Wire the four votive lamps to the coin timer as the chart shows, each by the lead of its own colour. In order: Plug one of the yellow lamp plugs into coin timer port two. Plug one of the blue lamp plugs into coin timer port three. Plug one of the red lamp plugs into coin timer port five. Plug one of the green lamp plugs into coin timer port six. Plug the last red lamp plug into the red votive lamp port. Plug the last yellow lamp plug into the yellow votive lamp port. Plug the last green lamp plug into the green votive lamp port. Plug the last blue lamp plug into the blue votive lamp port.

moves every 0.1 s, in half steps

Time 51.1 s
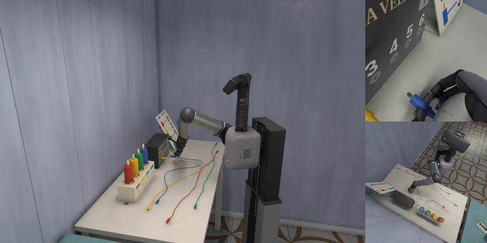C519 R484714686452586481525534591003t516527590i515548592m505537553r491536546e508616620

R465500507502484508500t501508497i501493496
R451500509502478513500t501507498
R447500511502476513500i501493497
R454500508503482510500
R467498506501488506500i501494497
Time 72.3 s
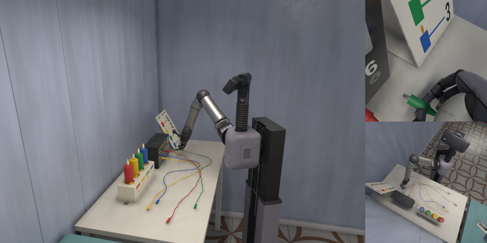C519 R491714715452586481525534591003t515527590i515548592m506538552r491536547e534603678

hold
hold
R484500504501500502500
R465500507502502504500
R451500509501502506500
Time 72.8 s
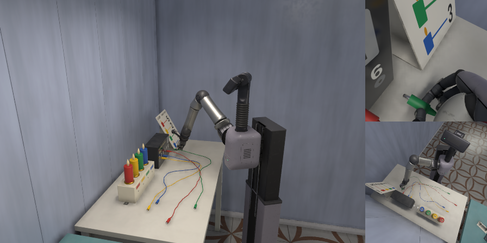C519 R488714716451585481525534591003t515527590i515548592m506538552r491536547e533604678

R448500509
R459500508502502504500
R471498504
R479498504
R483498502
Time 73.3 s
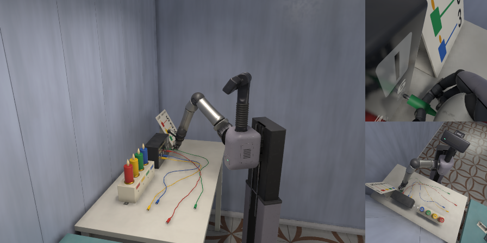C519 R481714717449584482525534591003t515527590i515548592m506538552r491536547e526607674

R485498501
R487498500
R489496501
Rt502508497i502492495m500500501
R493498499t502509496i502491494
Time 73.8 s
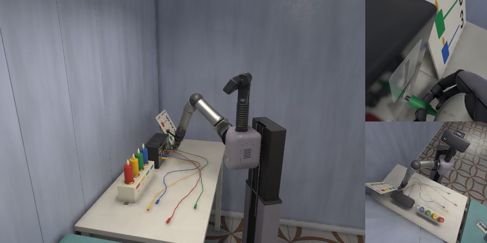C519 R479714718449584483525534591002t515528590i516548591m506538552r491536547e523608671

Rt503511495i502490493
Rt503512494i502489493
Rt503513494i502488493
Rt503516492i502485490
R494500496500500500500t504520489i504482488
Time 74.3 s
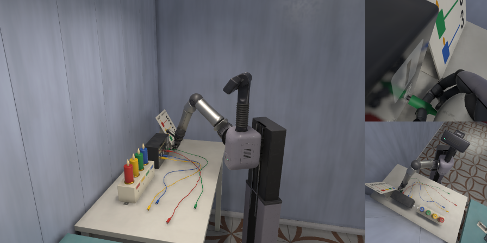C519 R479714718449584483525534591002t515528590i516547591m506538553r491536547e523608671

R492500497500502500500t504520488i504482487
R487500497t504521488i504481487
R486498498499504498500
R483498497499506498500
R481498498
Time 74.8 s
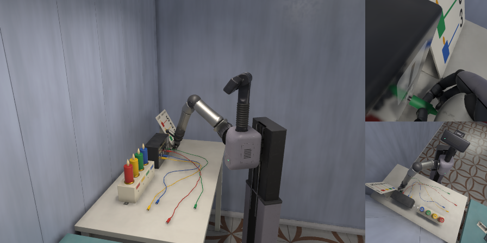C519 R479714718449585484528534590001t513529590i516548591m506538553r491536547e519609667

R479498495
R478498496500502500500
R482498496
R479498495
R478498496t506520488i505480486
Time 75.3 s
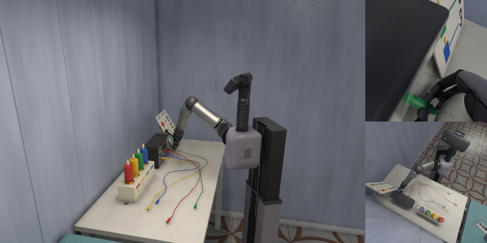C519 R477714718449585484530535589001t513530589i516548591m506538553r491536547e515611662

R478498496
R478498496t505519488
R478498496502498499500
hold
hold
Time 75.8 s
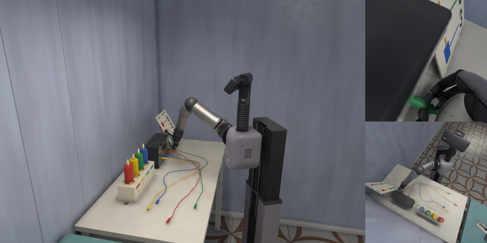C519 R477714718449585485530534589000t512530589i515548591m506538553r491536547e514612661

hold
R492498497t504515492i504484490
R501496497500500500500t501505498i501493498
R502496499t500499500i500500501
Rt500498500i500501500
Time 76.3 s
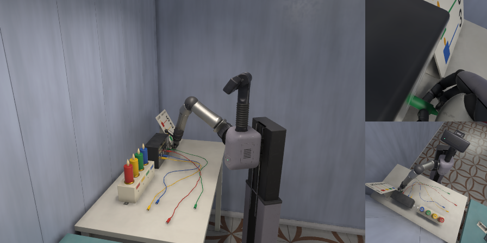C519 R477714718449585485530534589002t511529589i515550592m506538553r491536547e515611662

Rt500497500i500502499
R504494498t501496500i500503499
R515474499t501494501i499505499m500499504r500499504
R529454494t502496501i499505500m500500505r500498505
R530448458500498500500t501496501i499505500m500500505r500498506
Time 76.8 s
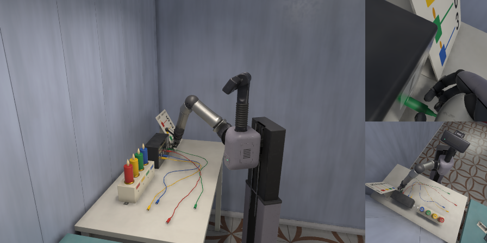C519 R479710718449585485530534589011t513523590i514556591m506537557r491535550e516608661

R526454415501496502500t501497500m500500505r500499505
R517466370501492502500t501498500m500499504r500499504
R511476342503490501500m500499504
R506482328503488501500
R502488324504484500500
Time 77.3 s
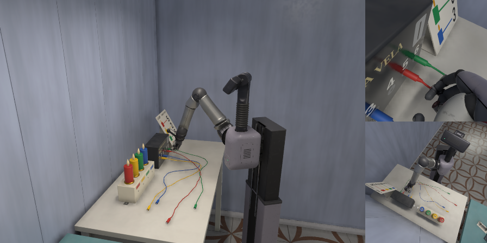C519 R482704691449585483525533591014t514521590i514558591m506536562r491534555e527595655

R497492324505480502500
R495496323505476502500
R491498325505472504500
R488502324506470504500
R486504323506468504500
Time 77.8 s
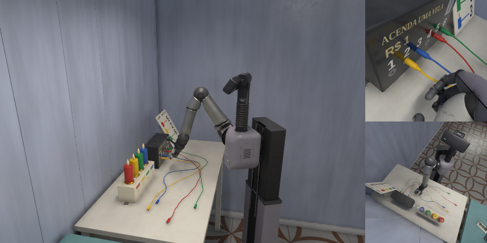C519 R480703656451585478508529595014t514521590i514558591m506536562r491534555e528592642

R486506323506466504500
R486506323506466504500
R486506323506466504500
R486506323506466504500
R486506323506466504500
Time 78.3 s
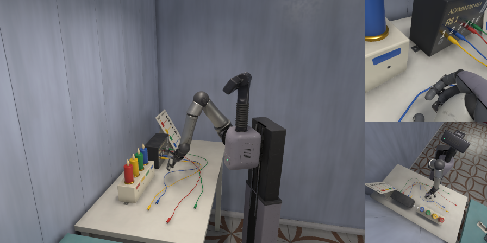C519 R476705620455585472485524596014t514521590i514558591m506536562r491534555e527594622

R486506323506466504500e486530446
R486506323506464504500e475538461
R491508325507460505500e463546472
R498512326510456506500e456554471
R510518326510448506500e453564470
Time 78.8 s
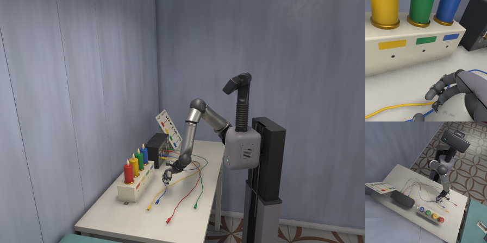C519 R474707585461586466459517590014t514521590i514558591m506536562r491534555e522602613

R522522327513440507500e451572471
R532526335514432509500e455578469
R540528342514428511500e455586474
R542530350514428511500e458592474
R542530357514432509500e463594476
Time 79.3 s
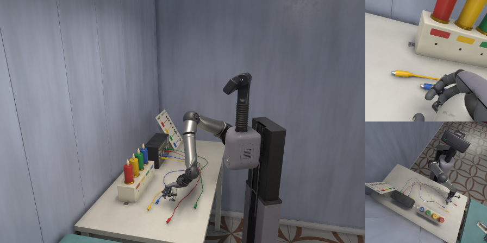C519 R481713552474588460423506563014t514521590i514558591m506536562r491534555e513618607

R535526379511440508500e475582477
R529520407508452507500e485566479
R519512441505470504500e491544487
hold
R506502490501494502500
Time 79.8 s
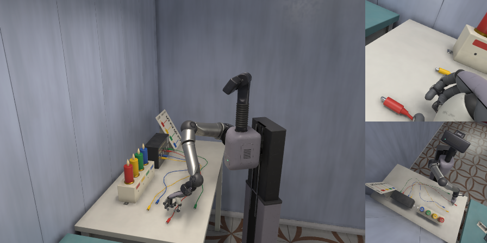C519 R486716537482589459409500541014t514521590i514558591m506536562r491534555e509630603

R502500499
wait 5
R501500502
hold
hold
R494508483e495522498
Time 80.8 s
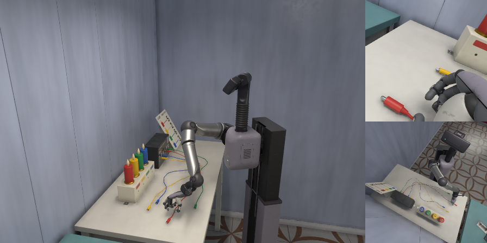C519 R486716537481589459409500541014t514521590i514558591m506536562r491534555e509631603

R486518469500498500500e492544493
R483528459e489564492
R484530463500496500500e489564497
R489528474e494550496
R494524485t500504500i500496500e496538497
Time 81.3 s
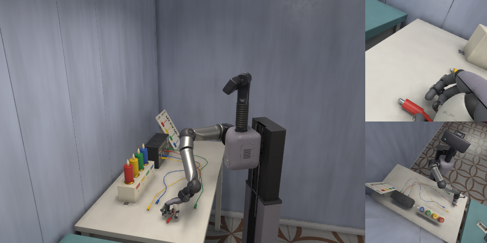C519 R483721531482589458408500539014t514521590i514558591m506536562r491534555e508641602

R498522492i501495500e498530496
R501520497e496526502
R502516499t501503500i501495500
Rt500502500i500495500
Ri500495500
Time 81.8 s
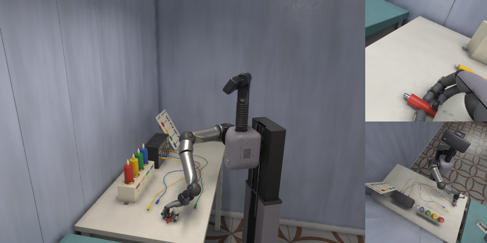C519 R483725530482589458408500539005t515526590i515551592m506536562r491534555e507646602

Rt500502500i500495500
R500500500t500503500i500499500
Rt500506497i501493496m500500499r500500499
Rt501514492i503486490m500500497r500500498
Rt502517490i504483488
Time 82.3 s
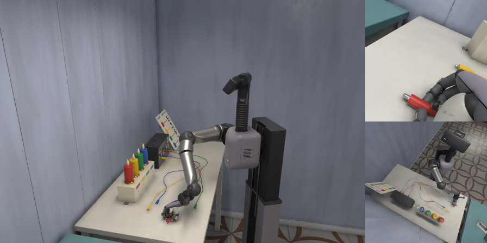C519 R483725530482589458408500539001t515528589i516548590m506536561r491534554e507646602

R502494499t502512494i503488493m500500497r500500498
R504474500499506498500t501508497i501491496m500500497r500500498
R505448502496512497500t501506498i501493498r500500498
R502432513494522496500m500500497r500500498
R497428524493532495500r500500498
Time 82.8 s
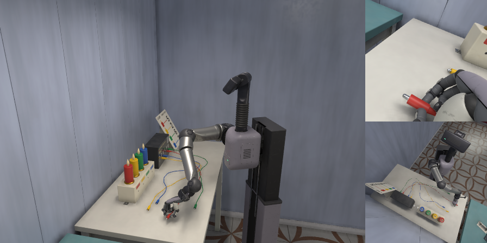C519 R483718531480588458411502546002t515528590i515548592m506536557r491534551e507642603

R485440546490546494500t501506498m500500497r500500498
R474456563486558491500i502493496r500501498
R467474575486566491500t501505498m500500498r500501498
R463486582486570489500
R461492583486570489500
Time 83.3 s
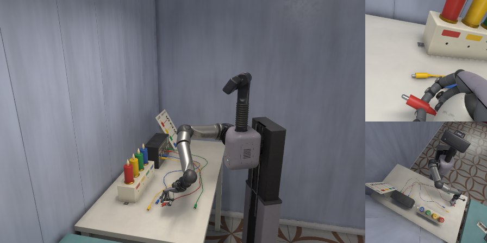C519 R478710542470586460433511574002t515527590i517548592m506536554r491535548e504638609

R461496583486572489500i500494496m500501499r500501499
R461498583486570489500
R461500583486572489500r500501499
R461500583484570490500r500501499
R461500583484570490500
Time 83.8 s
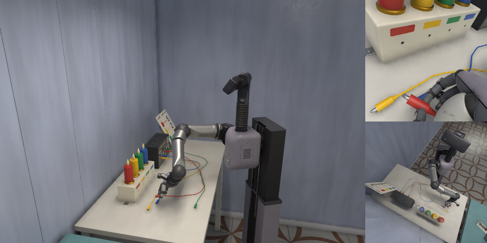C519 R468710561458585469482525595003t515527590i516548591m506537553r491536547e501640618

R459504577486568489500
R454508568486566489500
R450516551489556492500
R450522534492544493500
R464518518494526496500
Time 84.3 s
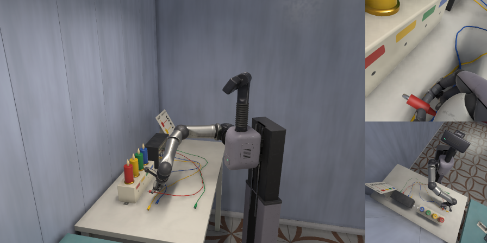C519 R459713573453586480522533592003t515527590i516548591m506537553r491536547e499644624

Rt501507497
R495502503498504501500t501506497i501494497
Rt501506498
hold
hold
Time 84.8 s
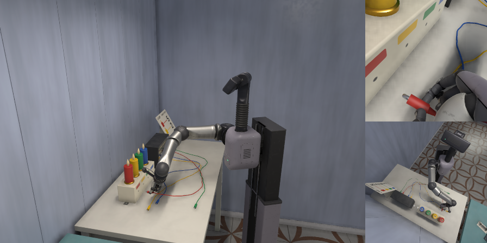C519 R457714574452586481525535590003t515527590i516548592m506537553r491536547e499645624

hold
R504498498
R503498496
hold
R503498496
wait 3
R484498504500502500500
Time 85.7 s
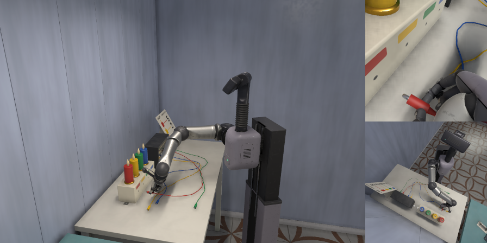C519 R457714573452586481525534591003t515527590i516548592m506537553r491536547e499645624

R468498507500504500500
R454500510500506500500
R452500511500506500500
R462500508
R471498506
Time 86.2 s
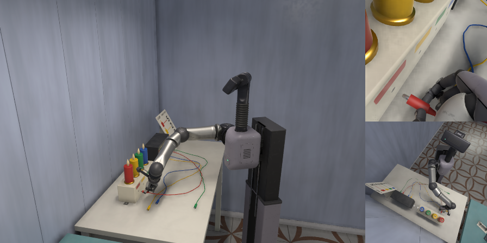C519 R449714575452586482528534590003t515527590i516548592m506537553r491536547e499647622

R481498503
R486498503
R487498502
R490500503
R492498502
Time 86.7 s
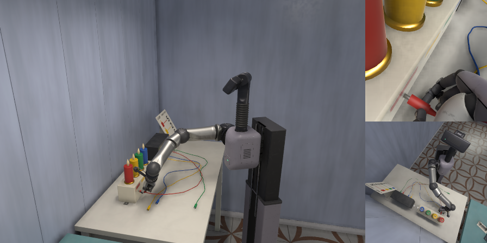C519 R446714576452586482528534590003t515527590i516548592m506537553r491536547e499648621

Rt502508497i501492496
Rt502509496i501491495
Rt502511495i502490494
Rt503512494i503489493
Rt503513494i503487492
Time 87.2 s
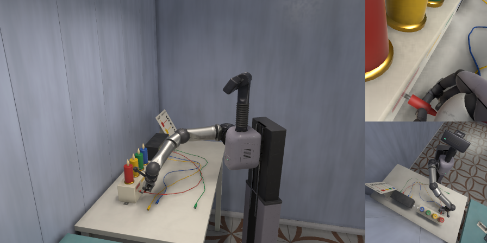C519 R446714576452586482528534590002t514528589i515548591m506537553r491536547e499648620

R495498503t503519489i504482487
R493498504500502500500t504520488i505481486
R490498503t504521488i505480486
R488498504501504497500
R486498503501506497500
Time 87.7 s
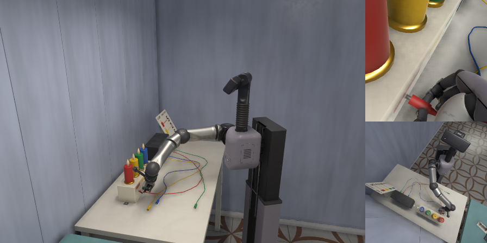C519 R445714576452586483529534589001t514529589i515547591m506537553r491536547e500648620

R484498504499508498500
R483498502
R481498503500504500500
R479498504
R478500505
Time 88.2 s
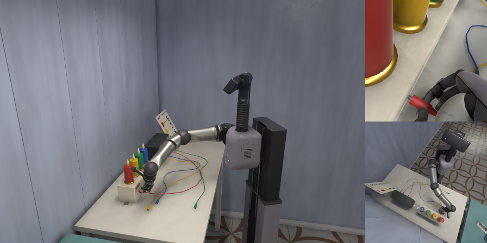C519 R445714575453587484532534588001t513529589i515548591m506537553r491536547e500649618

R476500506
R475500504
hold
R476500506
hold
hold
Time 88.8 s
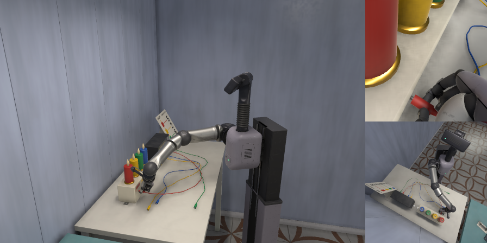C519 R444714575453587484532534588000t512530589i515548592m506537553r491536547e501650617

R477500507501498502500
R476500510501496502500
R473500509499494503500
R473500509499494503500
R476500506
hold
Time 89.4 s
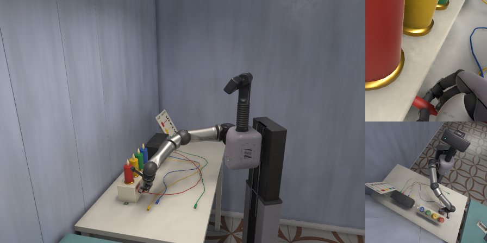C519 R443714576452586483529534589000t512530589i515549592m506537553r491536547e500650618

hold
R477500503
hold
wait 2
R492498502t505514492i504483489
R503498501t501505498i501493497
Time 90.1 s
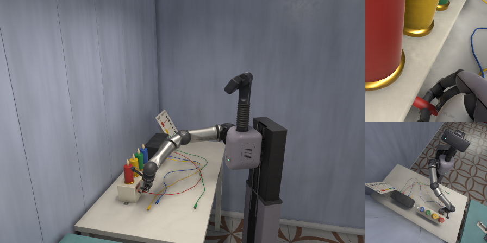C519 R443714576452586483529534589000t511530589i515549592m506537553r491536547e500650618

R504496500t500499500i500500501
Rt500498500i500501500
R502496499t500497500i500503499
R504492500t500496501i500503499
R515474503t502494501i499506499m500499504r500499504
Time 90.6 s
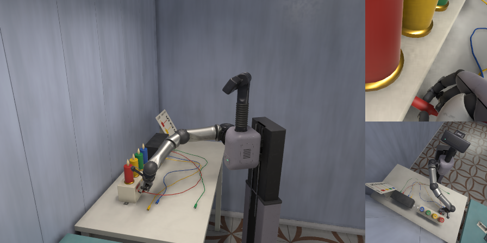C519 R443713576452586483529534589006t510526589i515553592m506537553r491536547e500648619

R528454506500498500500m500499506r500498505
R540440495503486501500t502496501i499505500m500499506r500498505
R543440483506470504500t502498501m500500505r500499505
R539462471510452506500i500501500m499500504e499470521
R531484468512440510500r500500503
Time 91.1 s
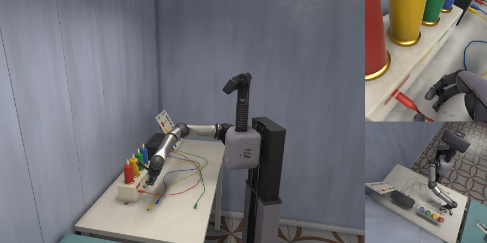C519 R450704574453586477513532594013t513521590i514558592m505536561r491534554e499641624

R525502469512432510500
R522508473513428512500
R520512474514428511500
R521514476514428511500
R518516477514428511500
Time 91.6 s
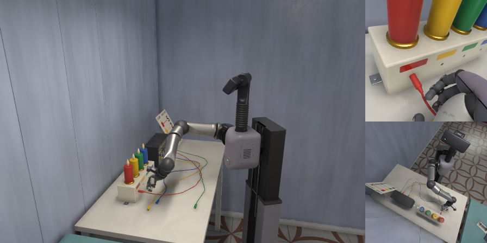C519 R454706568462585464464522591013t514521590i514558592m505536562r491534555e499638628

R514518479513426512500
R511522483513426512500
R511526486513426512500
R510528488514428511500
R508528489514428511500
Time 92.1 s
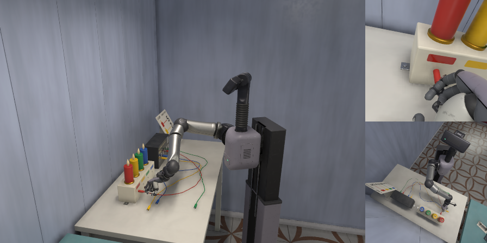C519 R456711565476587456423510563013t514521590i514558592m505536562r491534555e499636633

R506528490513430512500
R506526490513432512500
R505522493511442508500
R505516493508454507500
R503510496505472504500
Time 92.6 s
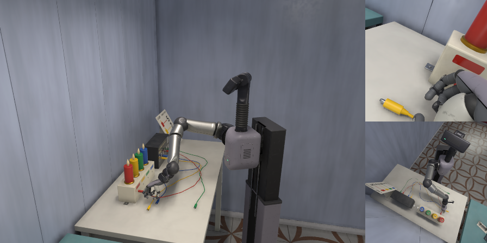C519 R458716563489589456404501527013t514521590i514558592m505536562r491534555e499636637

hold
hold
Rr500499501
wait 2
R497510481500498500500e497516490
R492520463500494500500
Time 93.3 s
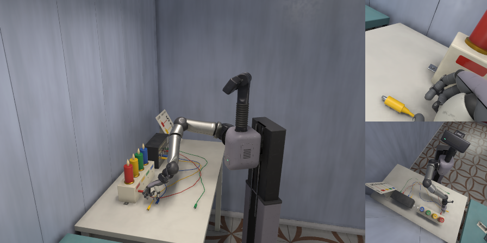C519 R458716563490589456403500523014t514521591i514558592m505536562r492533556e499637638

R491528455500492500500
R490528458r500501500
R494526471500496500500
R498522483t501504500i501496500
R501522493500498500500t501505500i501495500
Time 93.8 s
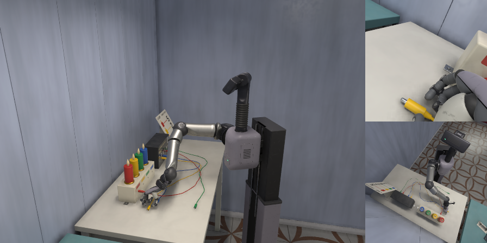C519 R456722556492589455402500519013t514521591i514558592m505536562r492534556e498642632

R500520496
R501516497i500495500
Ri500495500
Rt500501500i500495500
Rt500502500i501495500
